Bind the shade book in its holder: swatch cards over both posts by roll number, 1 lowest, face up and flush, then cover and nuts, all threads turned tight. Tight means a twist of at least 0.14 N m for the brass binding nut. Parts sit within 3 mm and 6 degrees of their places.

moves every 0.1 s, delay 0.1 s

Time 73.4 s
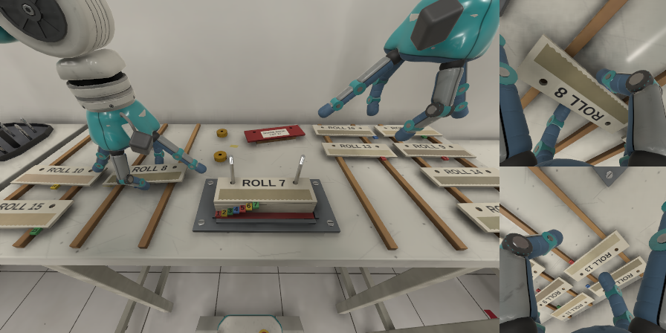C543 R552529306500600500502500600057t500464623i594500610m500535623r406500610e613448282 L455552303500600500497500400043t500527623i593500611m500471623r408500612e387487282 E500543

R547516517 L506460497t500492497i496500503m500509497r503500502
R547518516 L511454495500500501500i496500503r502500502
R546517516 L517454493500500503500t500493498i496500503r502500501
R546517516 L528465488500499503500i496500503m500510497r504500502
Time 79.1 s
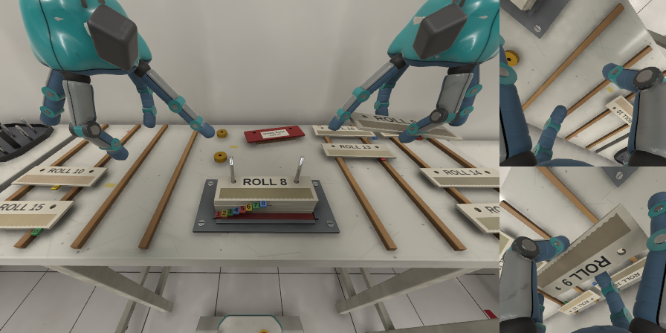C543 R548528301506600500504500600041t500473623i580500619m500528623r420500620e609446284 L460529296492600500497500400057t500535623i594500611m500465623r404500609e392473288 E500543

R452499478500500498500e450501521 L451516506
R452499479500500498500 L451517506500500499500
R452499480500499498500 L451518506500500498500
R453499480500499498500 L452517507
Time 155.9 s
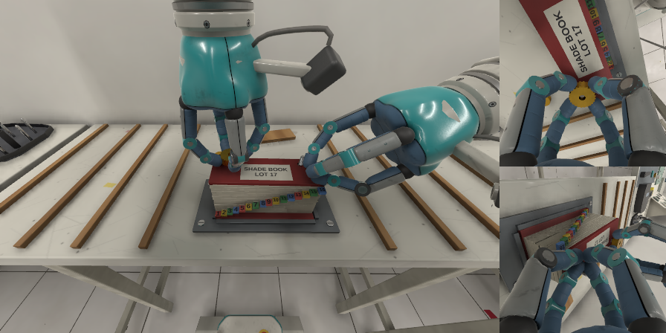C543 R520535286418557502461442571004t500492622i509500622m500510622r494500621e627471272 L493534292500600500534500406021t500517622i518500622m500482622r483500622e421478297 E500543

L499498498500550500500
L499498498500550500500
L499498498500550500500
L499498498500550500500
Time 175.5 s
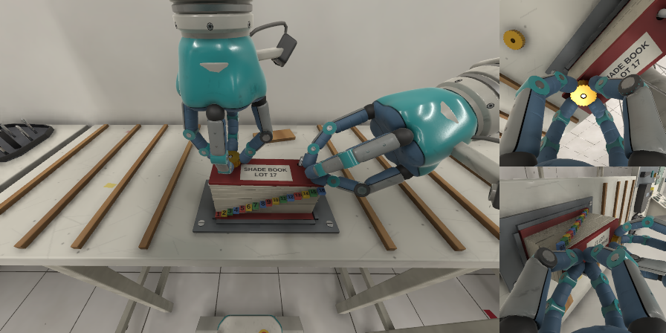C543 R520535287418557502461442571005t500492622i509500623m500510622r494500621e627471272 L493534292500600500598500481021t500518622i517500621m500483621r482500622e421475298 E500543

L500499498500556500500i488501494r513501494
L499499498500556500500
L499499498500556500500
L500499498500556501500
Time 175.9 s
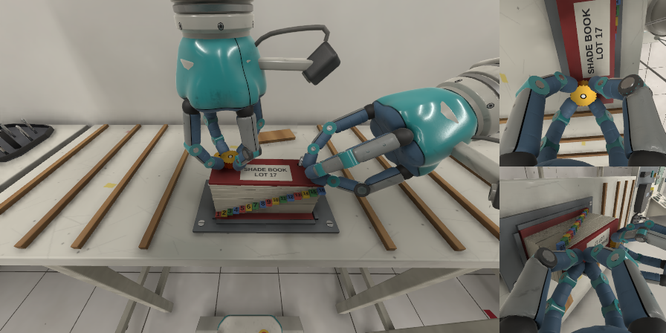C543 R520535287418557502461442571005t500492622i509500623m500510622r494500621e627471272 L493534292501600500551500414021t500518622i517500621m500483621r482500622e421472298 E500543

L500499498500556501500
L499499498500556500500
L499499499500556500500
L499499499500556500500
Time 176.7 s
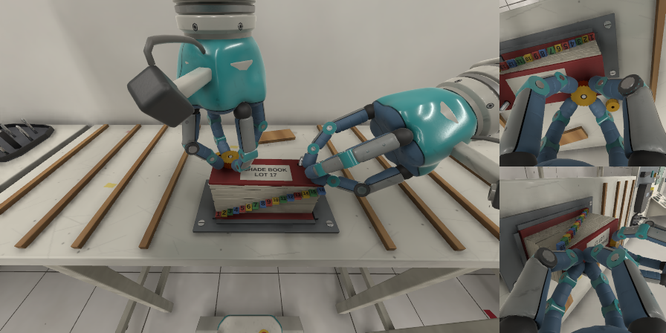C543 R520535287418557502461442571004t500492622i509500623m500510622r494500621e627471272 L493534292500600500415500448022t500518622i516500621m500483622r481500623e422468298 E500543

L500499499500515500500i493501497r510501496
hold
hold
L500498499500500500500t500495498i494501497m500505498r508501496
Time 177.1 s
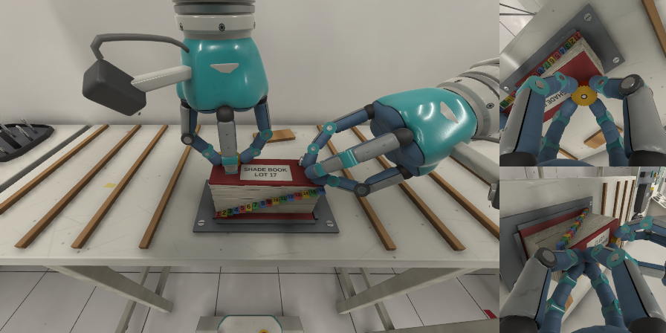C543 R520535287418557502461442571004t500492622i509500623m500510622r494500621e627471272 L493534291500600500401500489022t500518622i516500621m500483622r481500623e422468298 E500543

L500498499500497500500t500498499i498500499m500502499r504500499
L500498499500478500500t500501500i501500500m500499500r499500500
L500498500500458500500t500502500i502500500m500498500r498500500
L500498500500449500500t500503500i503500500m500497500r497500500
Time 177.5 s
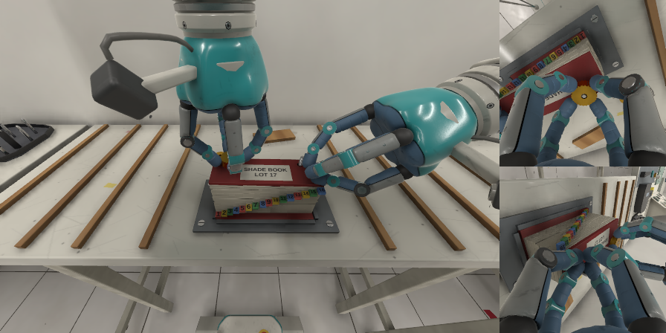C543 R520535287418557502461442571004t500492622i509500623m500510622r494500621e627471272 L493534291500600500406500467025t500519623i517500621m500481622r479500623e422468298 E500543

L499499500500447500500t500504500i504500500m500496500r497500500
L499499500500447500500t500505500i505500501m500495500r495500500
L499499500500447500500i506500502m500495501
L499499500500447499500t500503501m500496501
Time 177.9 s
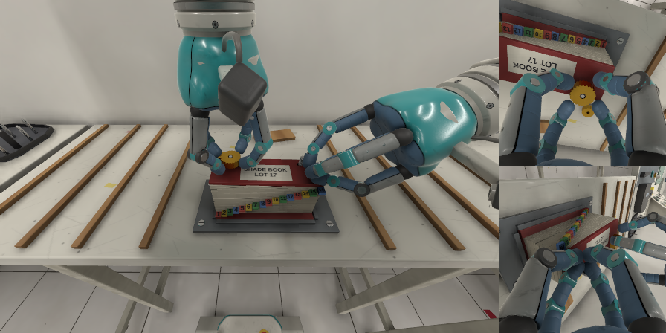C543 R520535287418557502461442571004t500492622i509500623m500510622r494500621e627471272 L493534292500600500456500410034t500524623i522500622m500477622r475500623e422470298 E500543

L499499500500447499500i504500501
L499499500500447500500
L500499500500447500500
L500499499500446500500
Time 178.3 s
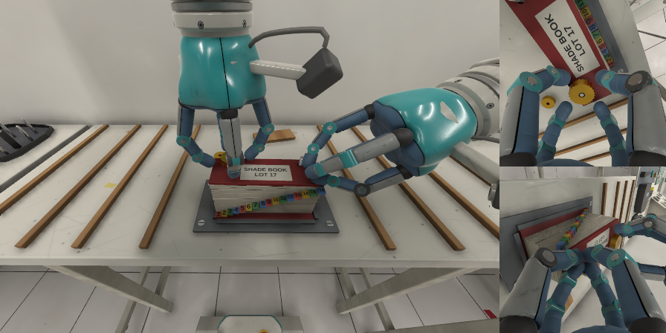C543 R520535287418557502461442571004t500492622i509500623m500510622r494500621e627471272 L493534292500600500533500406039t500527623i526500623m500474623r473500623e421472298 E500543

L499499499499446500500
L499499499499447500500
L499499499500447500500
L500499499500447500500
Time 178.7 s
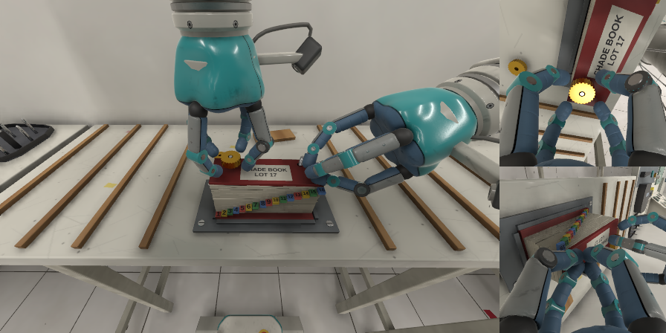C543 R520535287418557502461442571004t500492622i509500623m500510622r494500621e627471272 L493534292500600500591500458039t500527623i527500623m500474623r473500623e421474298 E500543

L500499499500447500500
L500499499500447500500
L500499499500447500500
L500499499500447500500
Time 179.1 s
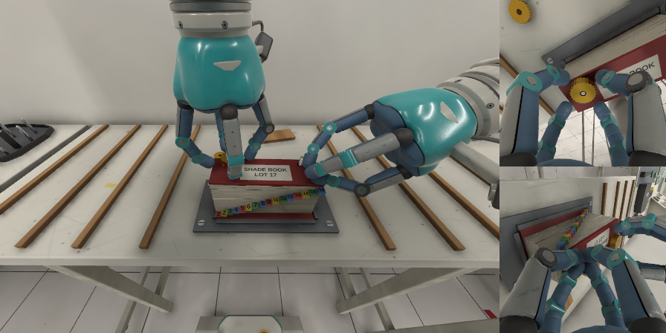C543 R520535287418557502461442571004t500492622i509500623m500510622r494500621e627471272 L493534291500600500594500535039t500527623i527500623m500474623r473500623e420477297 E500543

L500499499500447500500
L500499499500447500500
L500499499499447500500
L500499500499447500500
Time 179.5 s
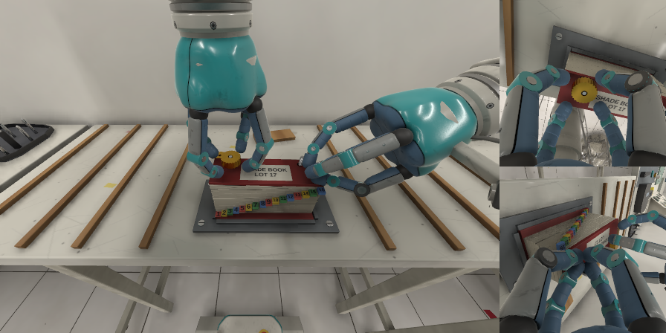C543 R520535287418557502461442571004t500492622i509500623m500510622r494500621e627471272 L493534291500600500549500587039t500527623i527500623m500474623r473500623e420480297 E500543

L500499500500447500500
L500499500500447500500
L501499499500447500500
L501499499500446500500
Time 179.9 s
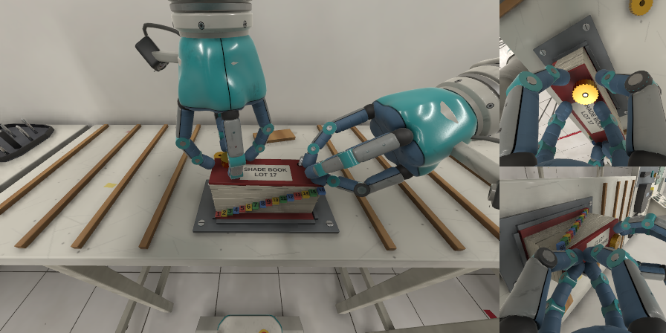C543 R520535287418557502461442571004t500492622i509500623m500510622r494500621e627471273 L493534291500600500463500593039t500527623i527500623m500474623r473500623e420484296 E500543

L500499500500451500500t500495500i496500500m500503501r504500500
L500499500500470500500t500488500i488500500m500511501r512500500
Lm500511500
Lt500495498i494500498m500507497r507500498
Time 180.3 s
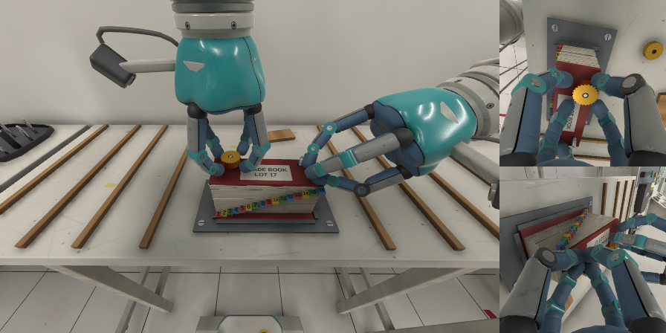C543 R520535287418557502461442571004t500492622i509500623m500510622r494500621e627471272 L493534291500600501419500558027t500520624i520500624m500479624r479500624e421487295 E500543

L500499499499505500500t500492494i491500494m500510493r511500493
L500499499500523500500t500486491i484500490m500516490r519500488
L500499499500542500500r519500489
L500498499500552500500t500488494i489500494m500510495r515500492
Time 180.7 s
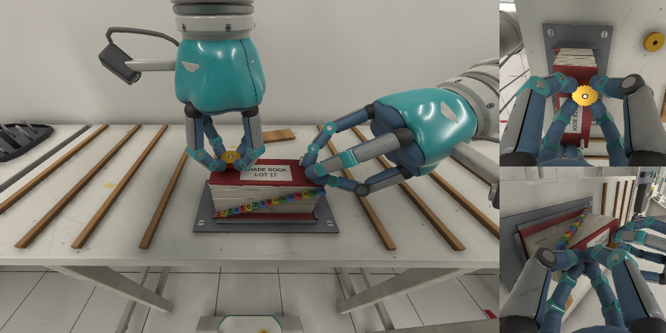C543 R520535287418557502461442571004t500492622i509500623m500510622r494500621e627471272 L493535291500600500435500576021t500519623i516500621m500484621r481500622e421487295 E500543

L500498499500553500500t500490495i492500496m500507497r513500494
L500498499500553500500t500488494i490501495m500510495r515501492
L500498499500553500500t500486493i487501493m500512494r517501491
L500498499500554499500i486501493m500513494r518501491
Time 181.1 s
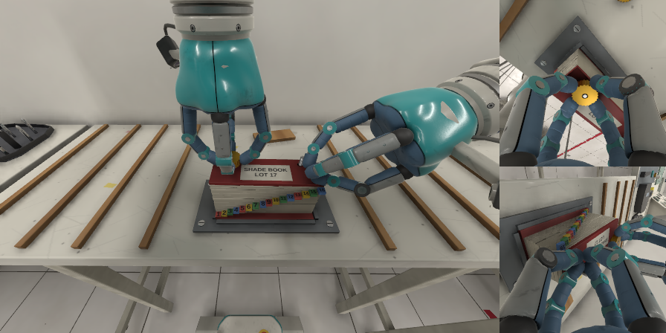C543 R520535287418557502461442571004t500492622i509500623m500510622r494500621e627471272 L493535291500600500507500600022t500519623i516500621m500484621r482500622e421483296 E500543

L500498499500554499500i486501493r518501491
L500498499500554500500i486501493r518501491
L501498499500554500500i486501493r517501491
L501498498500553500500i486501493r517501491
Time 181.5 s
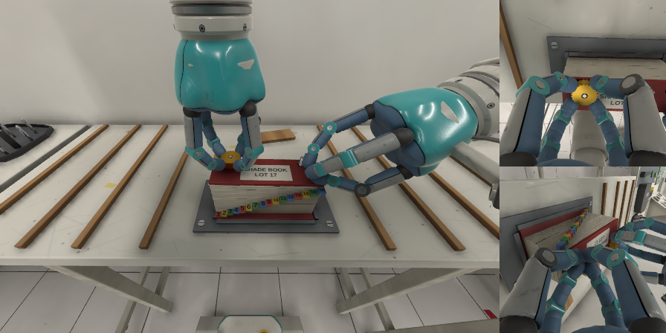C543 R520535287418557502461442571004t500492622i509500623m500510622r494500621e627471272 L493535292500600500570500571021t500519622i517500621m500484621r482500622e420479297 E500543

L500498498500553499500i485501492m500513493r517501491
L500498498500553499500i484501492r516501491
L500498498500553500500i484502492r516502491
L500498498500554500500i484502492r516502491
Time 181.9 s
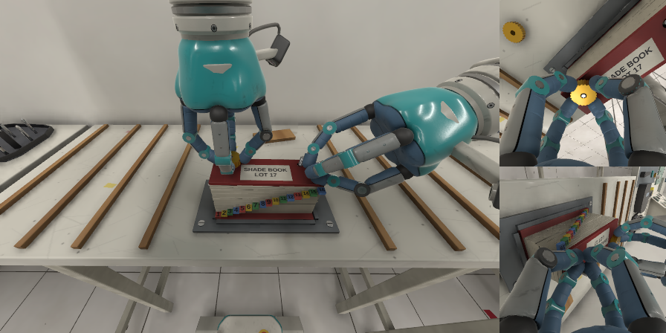C543 R520535286418557502461442571004t500492622i509500623m500510622r494500621e627471272 L493535292500600500600500491021t500518622i517500622m500484621r483500622e420476297 E500543

L500498498500554500500i484502491r516502491
L500498498500554500500i484502491r516502491
L500498498500553500500i484502491r516502491
L500498499500553500500i484502491m500515492r516502491
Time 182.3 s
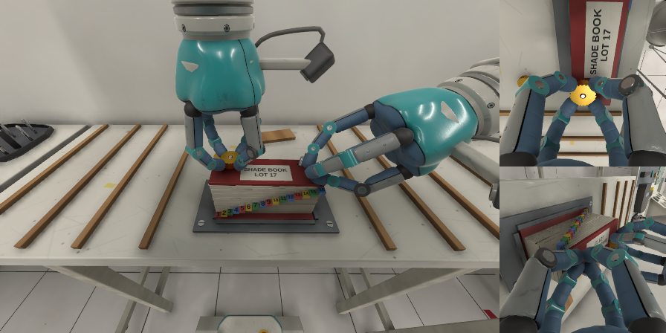C543 R520535286418557502461442571004t500492622i509500623m500510622r494500621e627471272 L493535292500600500563500422021t500518622i517500621m500483622r483500622e421473298 E500543

L500498499500554500500i484502491r516502491
L500497498500554500500i484502492r516502492
L500497498500553500500t500492496i490502495m501509496r510502495
L500498498500554500500t500491496i488502495m501511495r512502494
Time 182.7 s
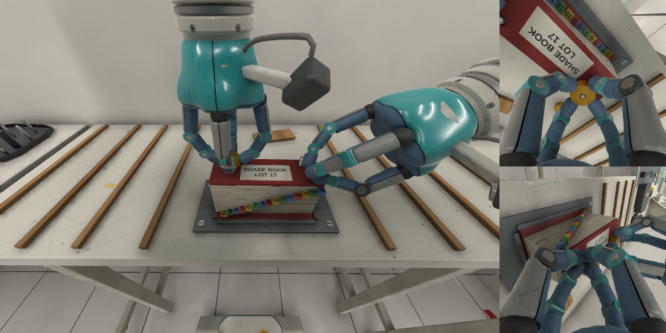C543 R520535286418557502461442571004t500492622i509500623m500510622r494500621e627471272 L493535292500600500488500401021t500517622i517500621m500483622r483500622e422471298 E500543

L500498498500553500500t500490495i486502493m501514493r515502492
L500498499500553500500t500488494i484502492m501516492r517502491
L500498499500550500500t500489494i485501491m501517491r517501490
L500498499500532500500i485501491m501517491r517501490
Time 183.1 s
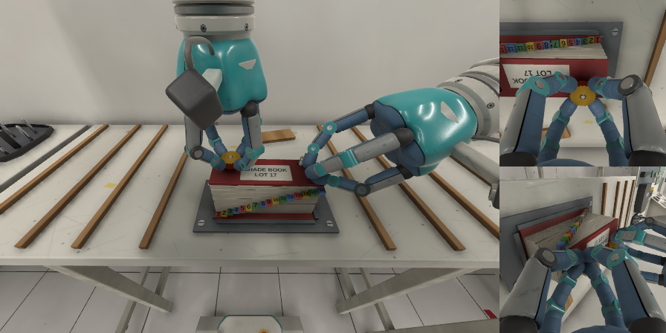C543 R520535287418557502461442571004t500492622i509500623m500510622r493500621e627471272 L493535292500600500422500438021t500517622i517500621m500482622r482500622e422469298 E500543

L501498499501512500500i486501493m501517491r519501490
hold
hold
L500498500500522500500
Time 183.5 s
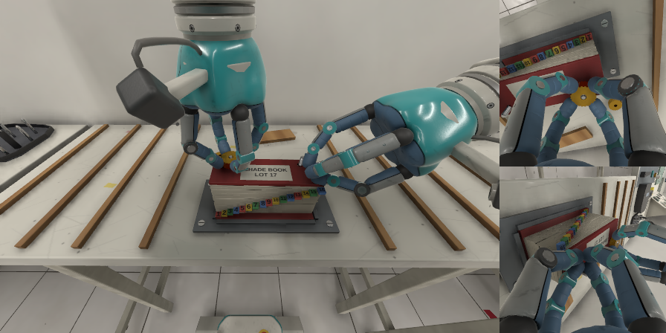C543 R520535287418557502461442571004t500492622i509500623m500510622r493500621e627471272 L493535291500600501411500454021t500517622i516500621m500482622r481500622e422469298 E500543

L500498499500540500500
L500498499500531500500
hold
hold
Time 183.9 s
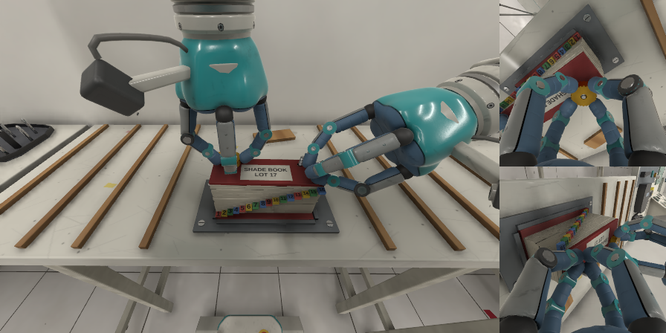C543 R520535287418557502461442571004t500492622i509500623m500510622r493500621e627471272 L493534291500600500400500491021t500517622i516500621m500482622r481500622e422468298 E500543

hold
Lt500495498i493500497m500509497r510500496
L501497500t500501500i499500500m500501500r501500500
R500499499 L501496500500495500500t500502500i501500500m500499500r499500500
R500495499 L500496500500490500500t500502500i503500500m500497500r498500500
R499489499t500498501m500499500 L500496500500487500500t500503499i504500499m500496499r497500499
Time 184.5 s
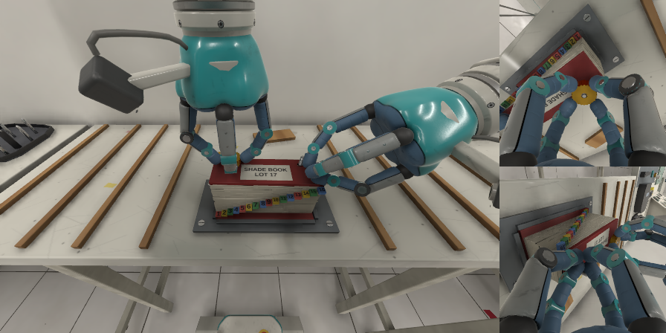C543 R520535287418557502461442571004t500492622i509500623m500510622r493500621e627471272 L493534291500600500400500490024t500518622i517500622m500482622r479500623e422467298 E500543

R500484499i502500501m500501501r498500502 L500496499500487500500t500506500i507500500m500494500r495500500
R502482499i502500500r498500501 L500495499500486500500t500506501i507500502m500494501
R505483501 L499495500500486500500t500505501i506500502m500495501r496500501
R508489501 L499496500500490500500t500503501i504500501
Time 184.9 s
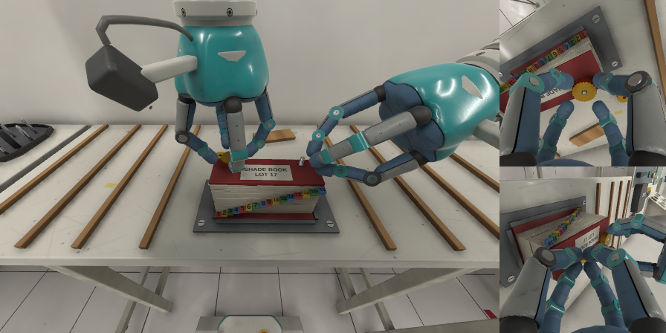C543 R521531286418557501461442572007t500490623i510500623m500510623r490500623e628468271 L493533291500600500404500472033t500523622i522500621m500477622r476500622e422467298 E500543

R510494502t500499500e512507486 L500497500500494500500
R511495502e514519481 L500497500500495500500i502500500
R511495501e514530477 L500497500500495500500m500499500
R511496502e513541473 L500497500500495500500
